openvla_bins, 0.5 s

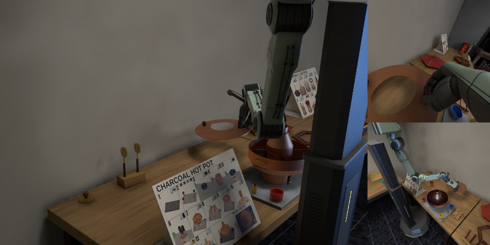R 284 7 2002, -27 81 51, 54 -31 78, 11, tips 20 42 148, 28 74 150, 5 69 150, -16 65 145. Base. Camera 872, 2 -94 -34

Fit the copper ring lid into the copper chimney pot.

154 50 82 131 54 104 1 128 128 128 128 128 128 128 128 128 128 128 128 128 128 128
